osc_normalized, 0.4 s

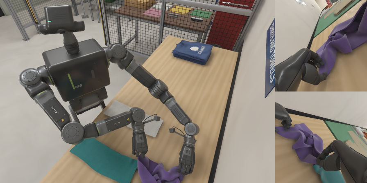R 477 115 901, 8 -3 -100, 91 -41 9, 0, tips 15 41 125, 21 47 125, 8 51 125, -12 47 121, -27 49 109. L 626 265 821, 21 -20 -96, -61 74 -29, 22, tips 16 -30 124, 21 -66 125, 4 -66 125, -12 -67 122, -28 -69 109. Base. Camera 784 -103 1761, -59 36 -72, 52 85 0

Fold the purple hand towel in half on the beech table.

[0.000, 0.000, 0.000, 0.000, 0.000, 0.000, 1.00, 0.000, 0.000, 0.000, 0.000, 0.000, 0.000, 0.000, 0.000, 0.000, 0.000, 0.000, 0.000, 0.000, 0.000, 0.000, 0.009, -0.011, -0.008, 0.116, 0.103, 0.004, 0.29, -0.007, 0.009, -0.005, 0.000, 0.000, 0.000, 0.000, 0.000, 0.000, 0.000, 0.000, 0.000, 0.000, 0.000, 0.000, 0.000, 0.000, 0.000]
